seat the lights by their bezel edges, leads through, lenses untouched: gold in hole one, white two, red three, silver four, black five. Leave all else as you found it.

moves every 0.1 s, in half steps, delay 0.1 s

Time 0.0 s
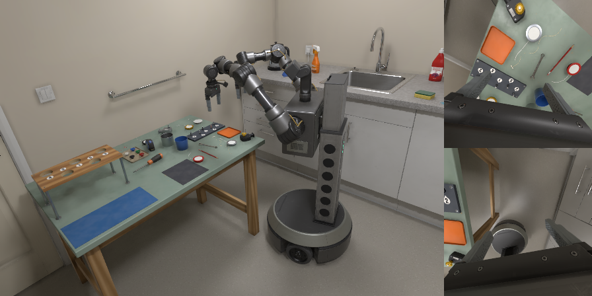C528 R518678778500600500544500590110e581609771 L472662686500600500455500410110e519604642

hold
R500498500 L500498500
R500492500e500492500 L500492500e500492500
R500484500e500484500 L500484500e499484498
R500476500e500476500 L502476499e499476498
R501470497e500470500 L502470499e499470498
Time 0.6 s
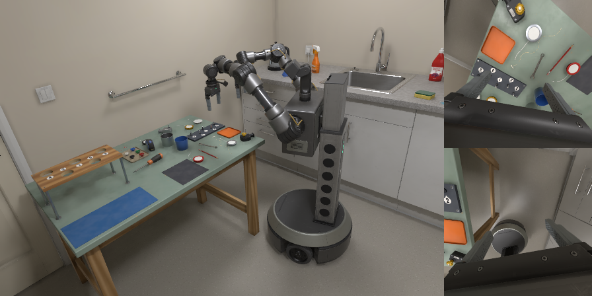C528 R518675778500600500544500590110e581606770 L472659686500600500455500410110e519601642

R500462500e500462500 L500462500e500462500
R500454500e500456500 L500456500e501456502
R500448500e498452496 L500448500e505454507
R502444499e499452494 L500444500e508454509
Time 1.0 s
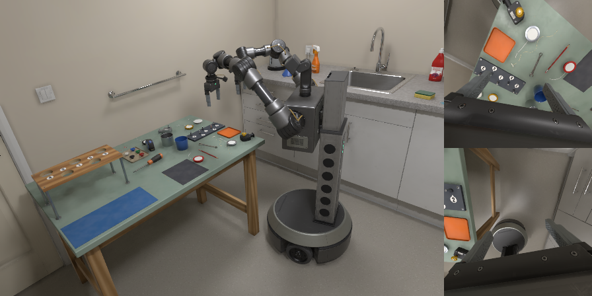C528 R518666777500600500544500590110e581597770 L472650686500600500455500410110e520593642

R500448500e500454496 L500448500e507456506
R500454500e499456498 L499454498e503456501
R500458500e500458500 L500458500e500458500
R500458500e500456500 L500456500e500456500
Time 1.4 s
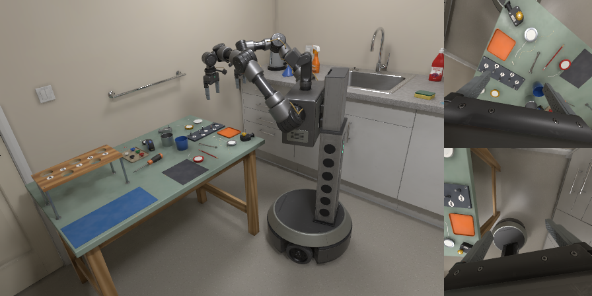C528 R518658777500600500544500590110e581588769 L472642686500600500455500410110e521584643

R500456500e500456500 L500454500e500456500
R502458499e501456502 L502456499e497456499
R500456500e501456502 L500456500e499456498
R500456500e501456502 L500458500e497456499
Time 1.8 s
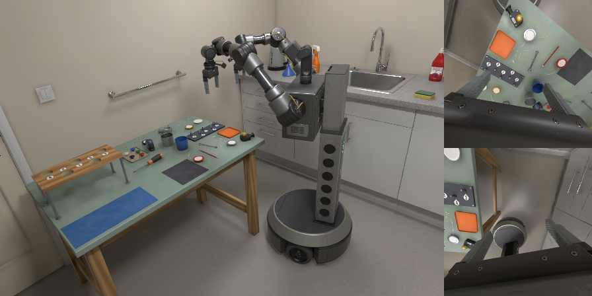C528 R518648777500600500544500590110e581579770 L472632686500600500455500410110e520575643

R500454500e500456500 L500456500e500456500
R500456500e500456500 L500456500e500456500
R500458500e500456500 L500456500e500456500
R500454500e500454500 L500454500e501456502
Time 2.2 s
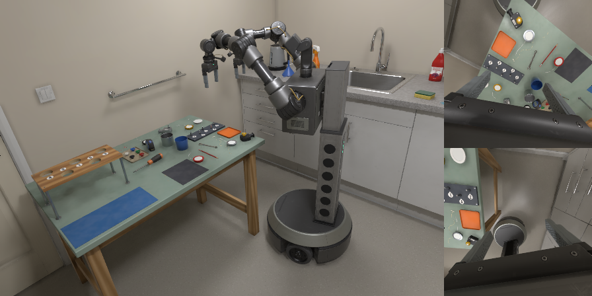C528 R518640778500600500544500590110e581570769 L472624687500600500455500410110e520566643

R500454500e500454500 L500454500e500454500
R500452500e500454500 L500452500e502454499
R502456499e501456502 L502454499e499454498
R501452497e500454500 L500452500e500454500
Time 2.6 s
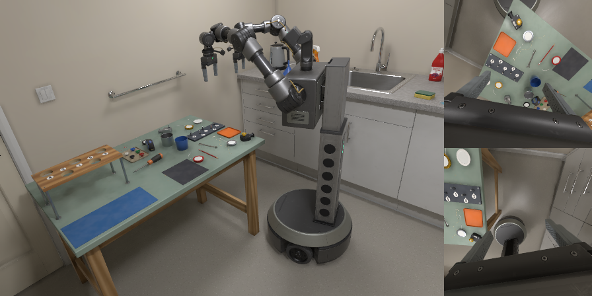C528 R518630778500600500544500590110e581561770 L472614687500600500455500410110e521557643

R500456500e500454500 L500456500e497454499
R500454500e500454500 L500454500e500454500
R500454500e500454500 L499454498e500454500
R500452500e500454500 L500452500e501454502
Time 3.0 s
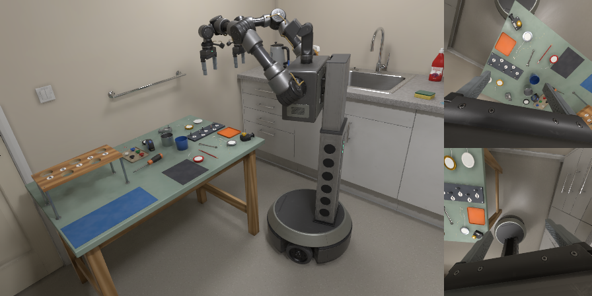C528 R518621777500600500544500590110e581551770 L472605687500600500455500410110e521547643

R500452500e500454500 L502452499e500454500
R502454499e500454500 L502454499e499454498
R500456500e500456500 L500456500e499456498
R500456500e500456500 L500456500e500456500
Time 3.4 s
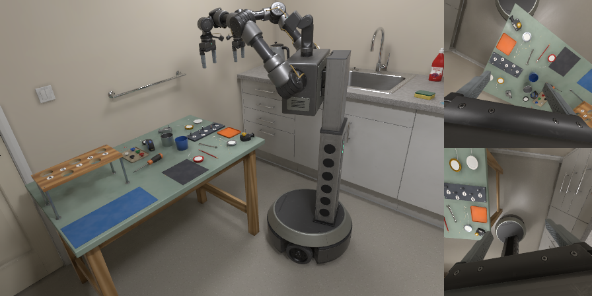C528 R518612777500600500544500590110e581542770 L472596686500600500455500410110e520538643

R500454500e500456500 L500454500e500456500
R500454500e500454500 L500456500e499454498
R500456500e500454500 L500456500e499454498
R502456499e500456500 L501456497e499456498
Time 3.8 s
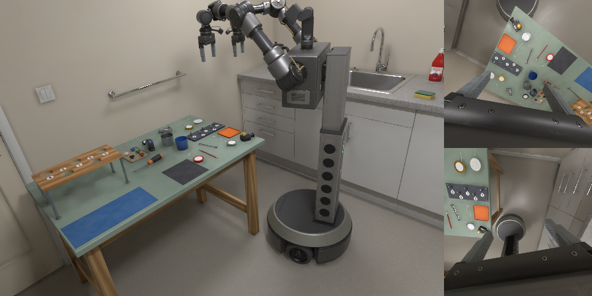C528 R518602778500600500544500590110e581533769 L472586687500600500455500410110e520529643

R501456497e501456502 L499456498e500458500
R500460500e501458502 L500460500e497458497
R500466500e501460506 L500466500e492458492
R500472500e501466508 L500472500e489462490
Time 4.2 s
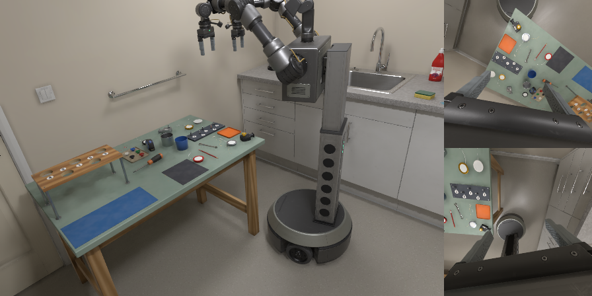C528 R518594777500600500544500590110e581524770 L472578686500600500455500411110e520520642

R500480500e500476504 L500480500e493476494
R499488498e500486500 L500488500e497488499
hold
R500496500
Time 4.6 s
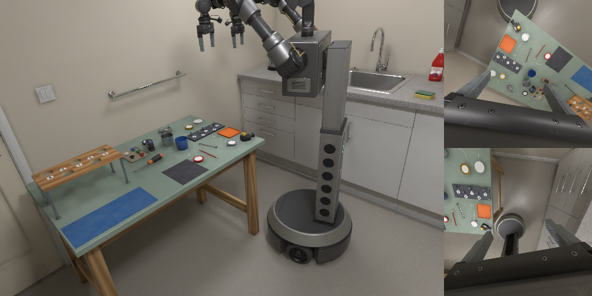C528 R518591777500600500544500590110e582521771 L472575686500600500455500410110e519517641

hold
hold
hold
L500518496500502500494
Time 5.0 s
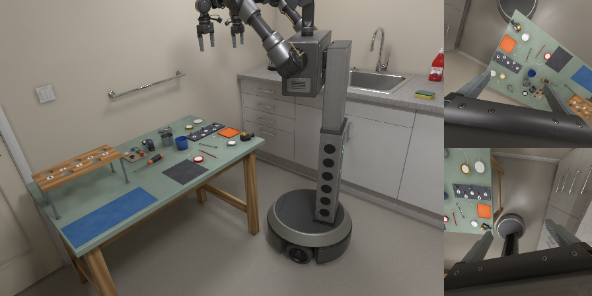C528 R518591778500600500544500590110e582521771 L472575686500600500455500410110e519517642

L497542488499504498488e472502460
L490568472499512498500e456506439
L483582455498520496485e447514429
L479590442498526495500e440524428
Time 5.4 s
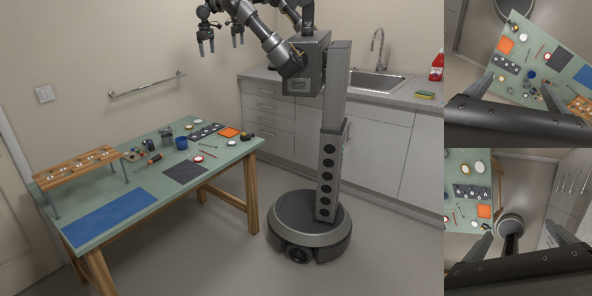C528 R518591778500600500544500590110e582521770 L470589680502600499447500415092e511519631

L477590433498530495495e444528433
L477588427496532495500e453528438
L475582424496534495497e455532443
L474580420495534493500e452542445
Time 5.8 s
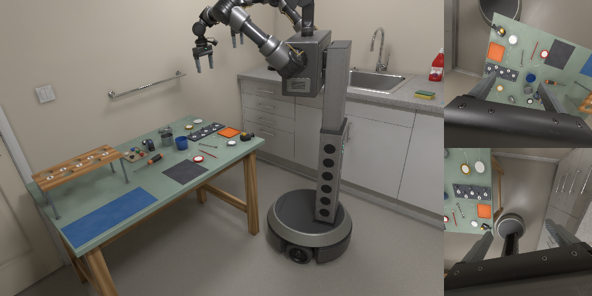C528 R518591778500600500544500590110e582521771 L466605667504600496431500428084e500524618

L472578416495534493500e454546446
R499500498 L470576413493536494500e464540453
L470572413492536497500e467540454
L470570413492536497500e468544453
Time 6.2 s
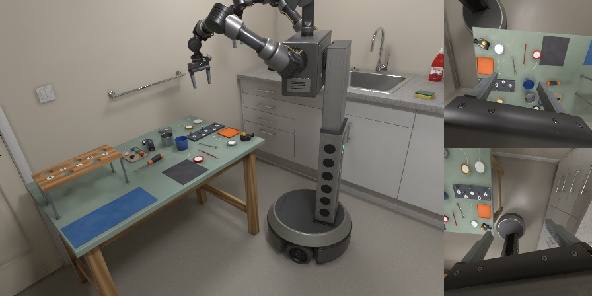C528 R518591777500600500544500590110e582521771 L459623648506599489413500450084e492533608

L470570411492534497500e472544456
L467568410492534497500e473548453
L466566408493536499500
L465566406493536499500e477546453
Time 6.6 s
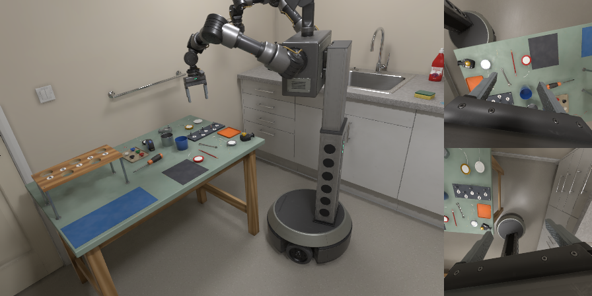C528 R518591777500600500544500590110e582521771 L452637629505598483404500473084e487543598

L463566407491536500500e481548456
L462564408491536500500e482554453
L462564408491536500500e485554452
L459562407492538501500e487554451
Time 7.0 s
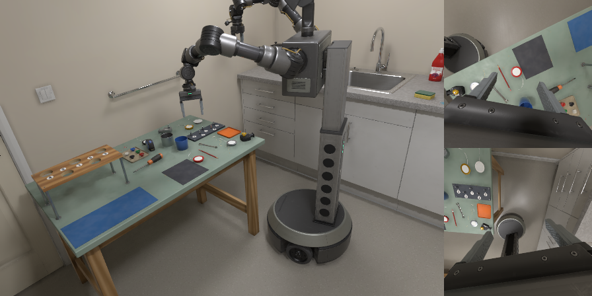C528 R518591777500600500544500590110e582521770 L446648613502597477400500495084e483553589

L460560408492536501500e491556449
L459560407492536501500e494560446
L457560407493536503500e497560444
L456560406491538504500e501562443
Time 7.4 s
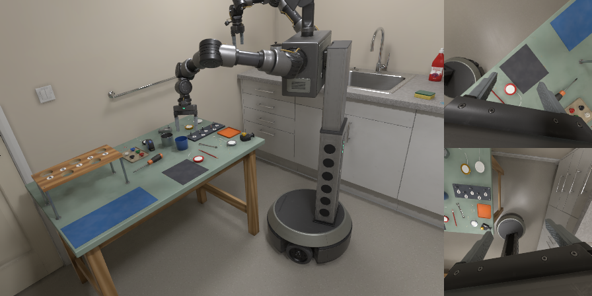C528 R518591777500600500544500590110e582521770 L437662591494596472403500524084e482565578

L455558408491538504500e506564443
L455558408493538503500e511564441
L454558411493538505500e517566438
L459554416494536507500e517560444
